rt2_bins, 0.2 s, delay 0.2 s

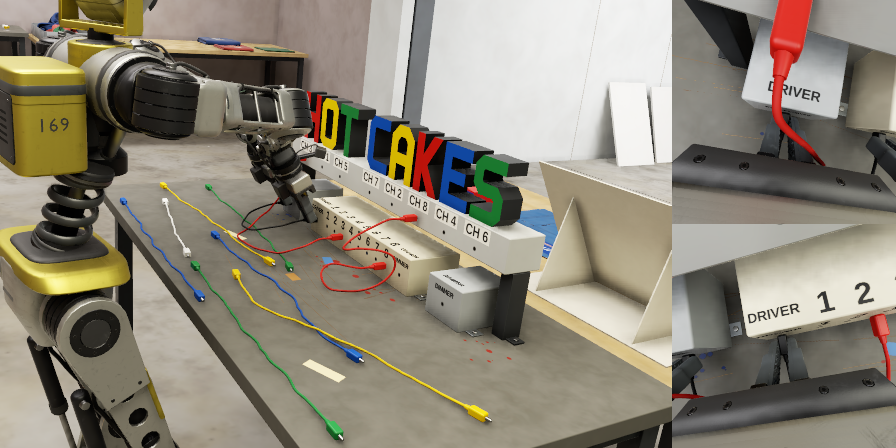R 560 83 46, 48 -9 -88, -17 -99 1, 12. L 588 222 45, 48 -8 -87, -17 -98 0, 12. Base. Camera -433 -1202 557, 61 73 -31, 78 -62 8

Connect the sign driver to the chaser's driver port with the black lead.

0 121 129 128 128 128 128 255 122 129 128 128 128 128 255 129 128 128
